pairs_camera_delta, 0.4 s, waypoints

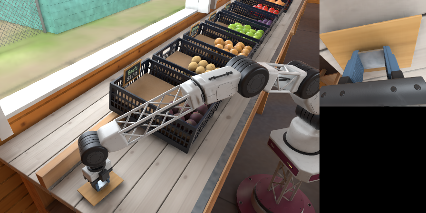R -231 297 939, 0 81 58, 65 -44 62, 39. Camera 824, 0 -81 -58

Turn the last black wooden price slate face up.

position x=+153 y=-9 z=+4 rotation rx=-0.1 ry=-2.5 rz=-2.2 grip=-10
